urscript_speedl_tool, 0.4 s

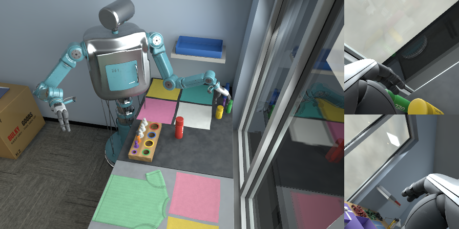R -465 810 770, 33 67 -67, 30 -74 -60, 96, tips 15 -12 123, 21 106 124, 4 106 125. L 359 1055 1268, 0 100 0, -100 0 1, 63, tips 15 -8 124, 21 -86 125, 4 -86 125. Base. Camera 1193, 1 68 73, 100 -2 0

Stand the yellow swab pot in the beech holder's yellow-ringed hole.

speedl(in_tool([0.000, 0.000, 0.000, 0.00, 0.00, 0.00]), a=5) # right
rq_move(0) # right
set_thumb([0.000, 0.000, 0.000]) # right
set_index([0.000, 0.000, 0.000]) # right
set_middle([0.000, 0.000, 0.000]) # right
speedl(in_tool([-0.001, -0.002, 0.019, 0.00, 0.00, 0.00]), a=5) # left
rq_move(79) # left
set_thumb([0.000, 0.000, 0.000]) # left
set_index([0.000, 0.000, 0.000]) # left
set_middle([0.000, 0.000, 0.000]) # left
set_base([0.000, 0.000, 0.000])
